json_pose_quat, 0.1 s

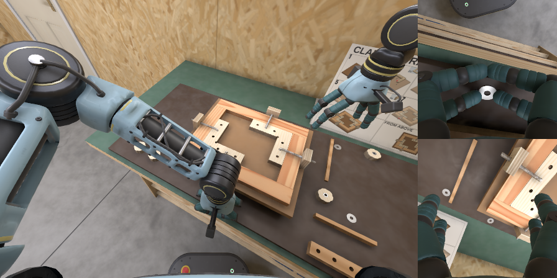R 452 -345 198, 0 0 -100, -1 100 0, 112, tips 19 -65 131, 19 65 131, -19 65 131, -19 -65 131. L 276 -25 5, 0 0 -100, 25 97 0, 0, tips 19 6 108, 19 -7 108, -19 -14 109, -19 15 109. Base. Head 0 52. Camera 128 -2 530, 61 0 -79, 0 -100 0
{"right": {"position": [0.452, -0.345, 0.198], "rotation": [0.001, 0.005, -1.000, -0.001], "gripper": 0.112, "thumb": [0.019, -0.065, 0.131], "index": [0.019, 0.065, 0.131], "middle": [-0.019, 0.065, 0.131], "ring": [-0.019, -0.065, 0.131]}, "left": {"position": [0.276, -0.025, 0.005], "rotation": [0.002, 0.125, 0.992, -0.001], "gripper": 0.000, "thumb": [0.019, 0.006, 0.108], "index": [0.019, -0.007, 0.108], "middle": [-0.019, -0.014, 0.109], "ring": [-0.019, 0.015, 0.109]}, "base": [0.000, 0.000, 0.000], "head": [-0.001, 0.907]}

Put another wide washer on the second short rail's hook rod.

{"right": {"position": [0.453, -0.345, 0.198], "rotation": [0.001, -0.013, -1.000, -0.001], "gripper": 0.108, "thumb": [0.019, -0.060, 0.131], "index": [0.019, 0.059, 0.131], "middle": [-0.019, 0.059, 0.131], "ring": [-0.019, -0.059, 0.131]}, "left": {"position": [0.276, -0.024, 0.005], "rotation": [0.001, 0.125, 0.992, -0.001], "index": [0.019, -0.005, 0.107], "middle": [-0.019, -0.010, 0.107], "ring": [-0.019, 0.011, 0.107]}, "head": [0.001, 0.908]}
